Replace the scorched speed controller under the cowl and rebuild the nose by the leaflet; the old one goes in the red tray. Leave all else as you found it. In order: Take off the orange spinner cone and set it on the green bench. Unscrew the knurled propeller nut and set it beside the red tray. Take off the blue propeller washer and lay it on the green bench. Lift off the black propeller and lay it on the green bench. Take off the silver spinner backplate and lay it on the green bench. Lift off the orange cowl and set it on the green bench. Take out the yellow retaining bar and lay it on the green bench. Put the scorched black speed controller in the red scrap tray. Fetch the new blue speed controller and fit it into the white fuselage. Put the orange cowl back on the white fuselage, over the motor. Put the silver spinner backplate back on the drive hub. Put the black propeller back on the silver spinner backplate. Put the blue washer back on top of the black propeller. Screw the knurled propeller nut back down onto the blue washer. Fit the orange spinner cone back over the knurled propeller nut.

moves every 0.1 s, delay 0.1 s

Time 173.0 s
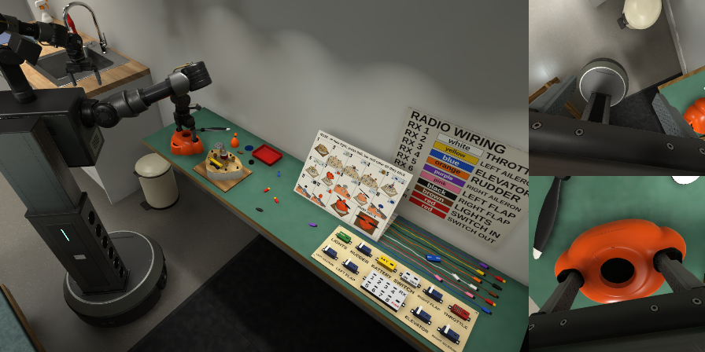C544 R400769599500600500573500432105e432664559 L280713632500600500600500509110e235621583

hold
hold
hold
hold
R500501500500500499510
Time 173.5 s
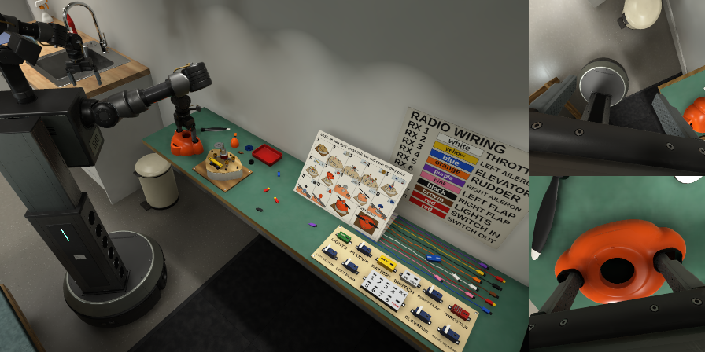C544 R400770599499600500573500432105e432665559 L279713632500600500600500509110e235621583

hold
hold
hold
hold
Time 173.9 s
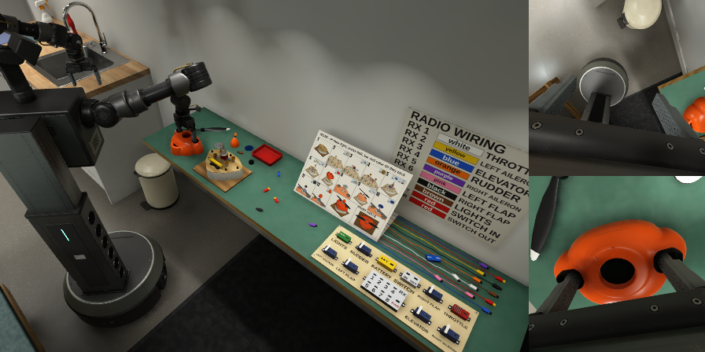C544 R400770599500600500573500432110e432665560 L279713632500600500600500509110e235621583

hold
R500489499
R501478500
R506474499501503500500
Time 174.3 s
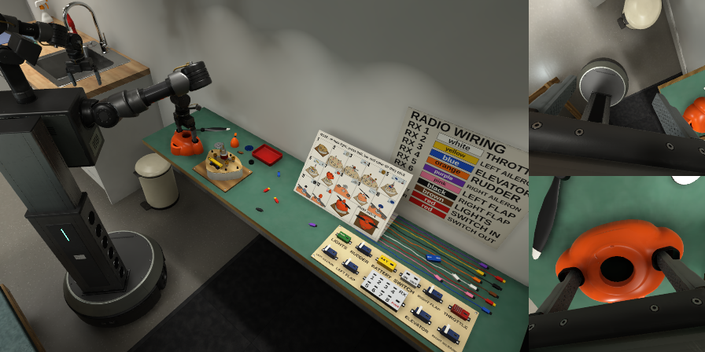C544 R401766599500600500574500432110e431662558 L279713632500600500600500509110e235621583

R513475496501507499500
R526474492502514497500
R539473488503521496460
R548473482504527494460e492469460
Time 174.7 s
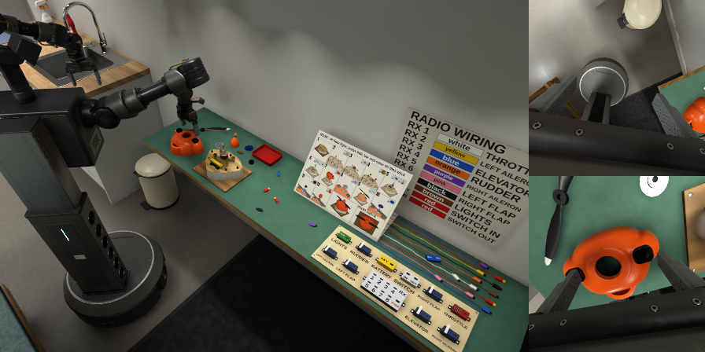C544 R408756597503600502563500422110e431657550 L279713632500600500600500509110e235621583

R552473475504532493460
R550474467503535492460
R546476462502536491460
R540478456500536491461
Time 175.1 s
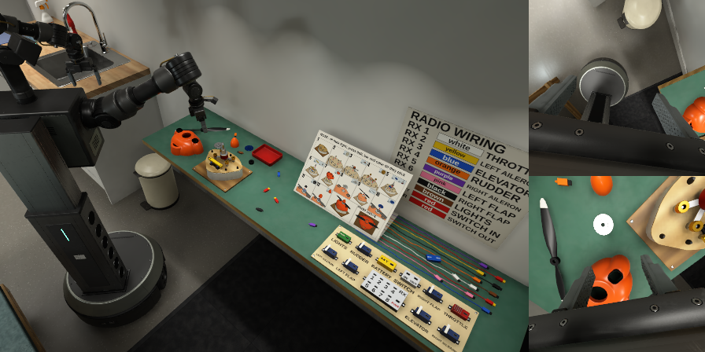C544 R429745585514599504520501402060e427644533 L279713632500600500600500509110e235621583

R533480451499536491500
R525483446498536491500
R519485441497536491500
R512489441496533492500
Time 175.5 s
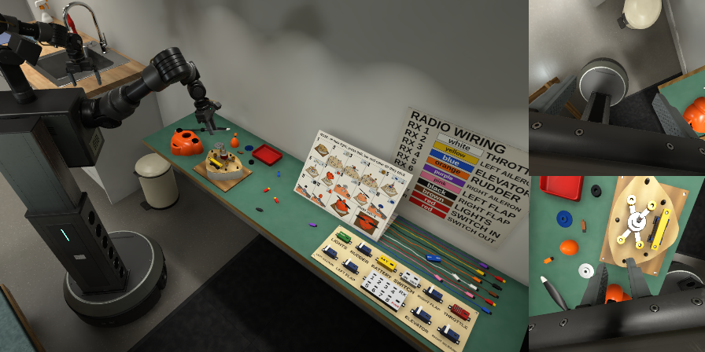C544 R442737563526596491468500405028e420635521 L279713632500600500600500509110e235621583

R506494445496528493500
R501503458497521495500
R500510473497514497500
R499517486
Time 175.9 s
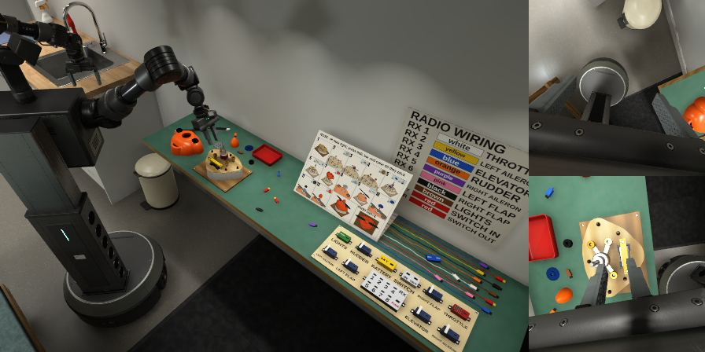C544 R444736543528593477435501424028e415631514 L279713632500600500600500509110e235621583

R500522496499502500500
R500525500
R500525500
R499525500
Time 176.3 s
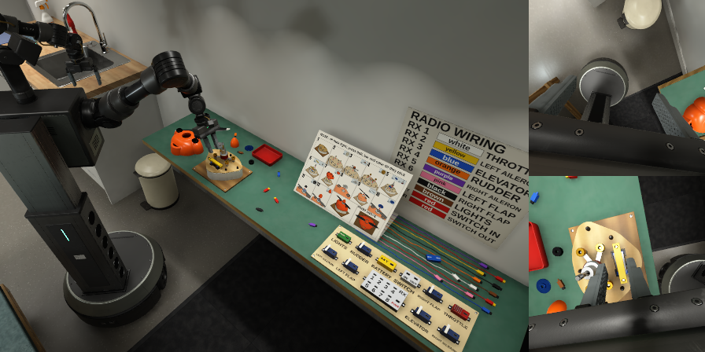C544 R444746540527593475432500426028e419636516 L279713632500600500600500509110e235621583

R499525500
R499525500
R500524501
R500521501
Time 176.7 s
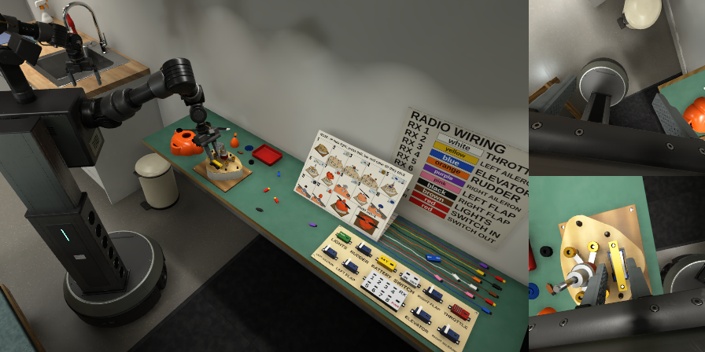C544 R444758541527593475432500426028e426646520 L279713632500600500600500509110e235621583

R500517500500500500472
R500509500
R499503500
hold
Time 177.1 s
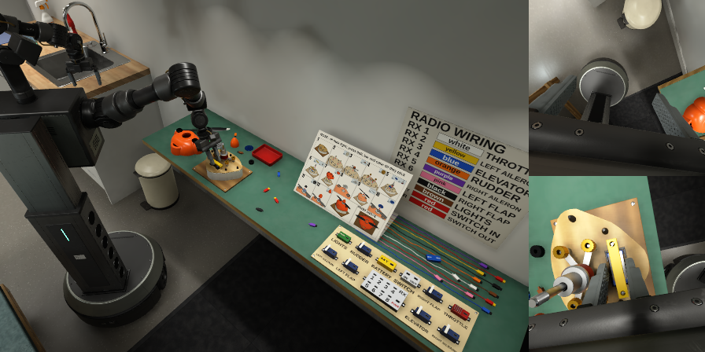C544 R444763541527593475432500426018e428649522 L279713632500600500600500509110e235621583

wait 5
R500499500
R500498500
R500497500500500499500
R500496500
